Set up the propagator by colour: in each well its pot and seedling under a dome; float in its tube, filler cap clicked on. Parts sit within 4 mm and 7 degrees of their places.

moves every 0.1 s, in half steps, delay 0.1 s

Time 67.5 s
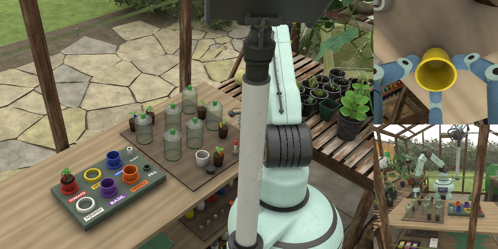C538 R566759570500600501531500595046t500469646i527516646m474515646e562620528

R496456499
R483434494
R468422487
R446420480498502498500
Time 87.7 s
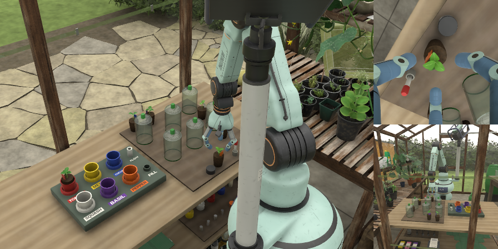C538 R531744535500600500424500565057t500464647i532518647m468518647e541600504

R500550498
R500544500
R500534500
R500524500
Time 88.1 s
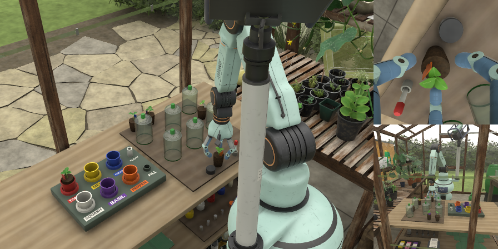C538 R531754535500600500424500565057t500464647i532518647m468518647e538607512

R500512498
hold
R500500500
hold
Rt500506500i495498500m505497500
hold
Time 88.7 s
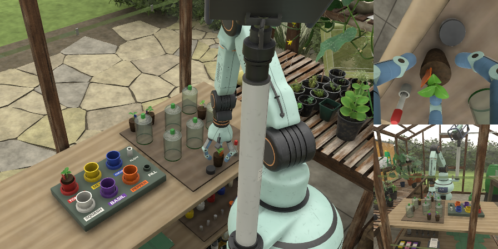C538 R531756535500600500424500565057t500464647i532518647m468518647e537610514

Rt500506500i495498500m505497500
Rt500506500i496497500m505497500
Rt500506500i496497500m505497500
Rt500506500i496497500m505497500
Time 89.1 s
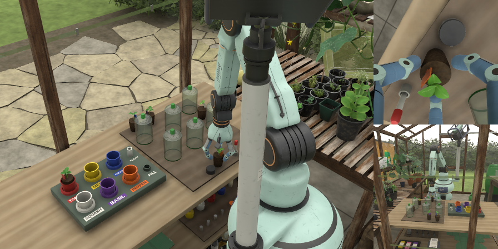C538 R531756535500600500424500565044t500471647i526515647m474515647e537610514

Rt500506500i495498500m505497500
Rt500503499i498499499m503498499
Rt500506497i493496497m507496496
Rm509495496
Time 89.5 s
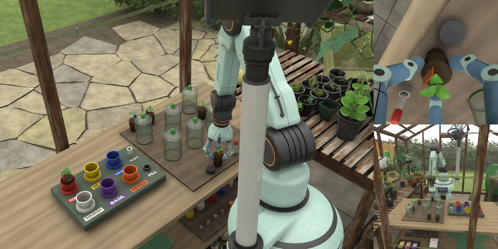C538 R531756535500600500424500565038t500475648i524514647m476513648e537610514

hold
Rm507496497
hold
hold
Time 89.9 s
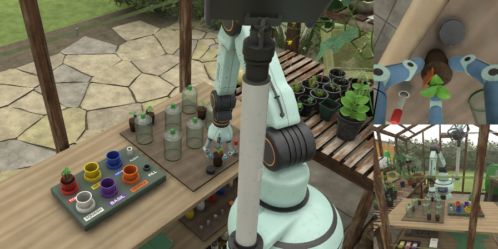C538 R531756535500600500424500565036t500475647i523514646m477513646e537610514

R500480500
R496458499
R481440493
R461436486
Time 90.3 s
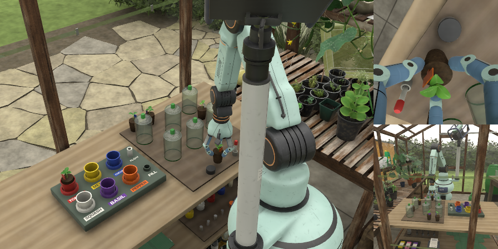C538 R530750535500600500424500565036t500475647i523514646m477513646e538606510

R434448480
R411466473
R400478469
R400480467500498500500
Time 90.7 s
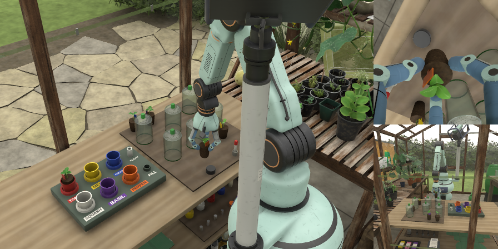C538 R514740530500600500424500565036t500475647i523514646m477513646e535599499

R400480467
R400482467
R398486467
R398490467
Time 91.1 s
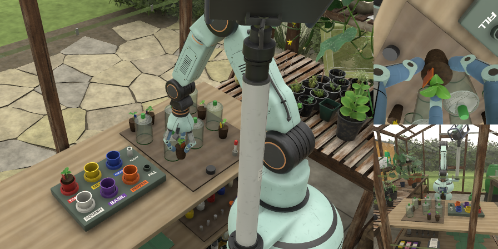C538 R492736523501600501424500565036t500475647i523514646m478513646e526599492

R400492467
R400492467
R402494468
R406496470
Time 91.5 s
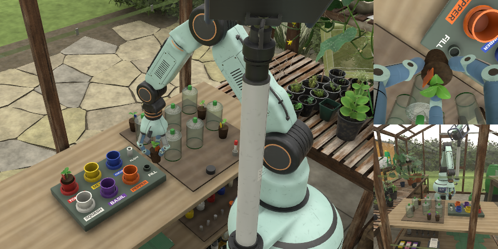C538 R469734516501600500424500565036t500475647i523514646m478513646e516603487

R419496476
R434498478
R451500483
R464500489
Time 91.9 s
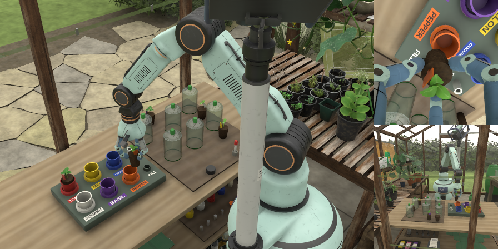C538 R453733510500600500424500565036t500475647i523514646m478513646e507608484

R481500495
hold
hold
R500500500
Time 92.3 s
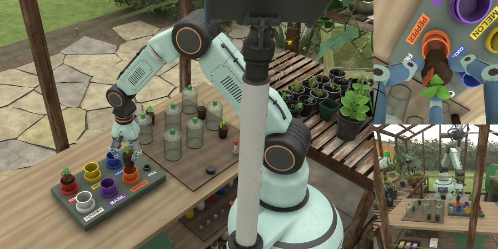C538 R449733509500600500424500565036t500475647i523514646m478513646e505610483

R500502500
R502512498
R502526498498500502500
R500536500i493495497m506495498
R500542500
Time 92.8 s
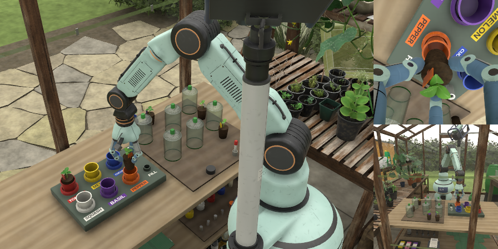C538 R449736509499600500424500565036t500475647i523514646m478513646e504611484

R500542500
R502536500
R500528500t500504499i496497499m505497499
R500520500
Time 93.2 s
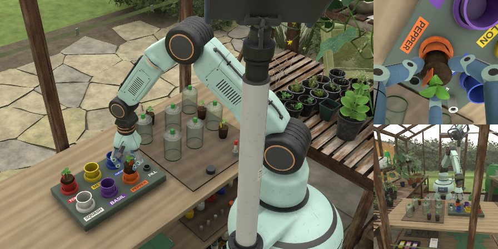C538 R449745509499600499424500565036t500475647i523513646m477513647e500616486

R500510500
Rm505497498
hold
hold
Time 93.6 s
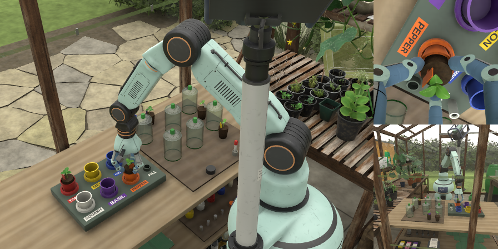C538 R449748509499600499424500565037t500475647i523513647m477513647e499617486

Rt500502499i498499499m502499499
Rt500501500i499500500m500500501
Rt500498500i502501500m498501500
Rt500496500i504502500m496502500
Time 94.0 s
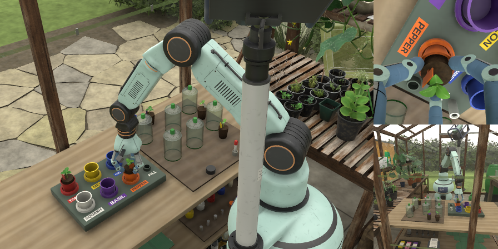C538 R449747509499600499424500565038t500474647i524514647m476514648e499617486

Rt500493500i505503500m496503500
Rt500495500i503502500m497502500
Rt500498500i501500500
Ri499500500m500500499
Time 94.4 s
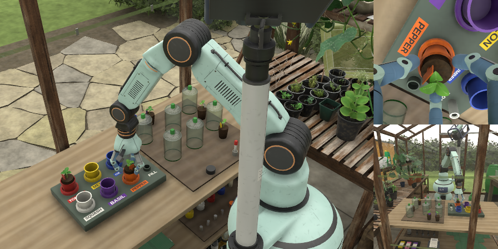C538 R449747509499600499424500565048t500468647i528516647m473516647e499617486

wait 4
R500492500
R500480500
R500464500
R500450500
